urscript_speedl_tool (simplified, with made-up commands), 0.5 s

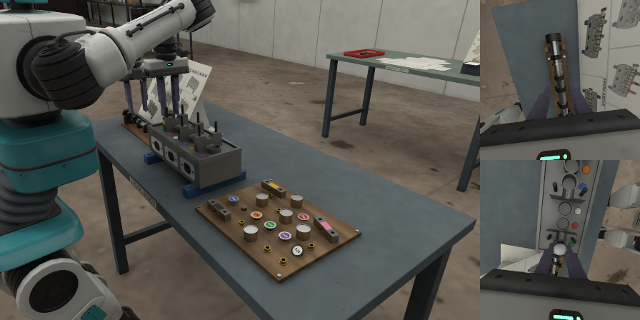R -221 354 1104, 0 100 0, -80 0 -60, 30. L -389 419 1329, 0 100 0, 80 0 60, 45. Base. Camera 504, 0 43 90, 100 -1 0

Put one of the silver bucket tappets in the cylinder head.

right: speedl(in_tool([0.003, -0.002, 0.037, 0.00, 0.00, 0.00]), a=5)
right: rq_move(254)
left: speedl(in_tool([0.000, 0.000, 0.000, 0.00, 0.00, 0.00]), a=5)
left: rq_move(164)
set_base([0.000, 0.000, 0.000])
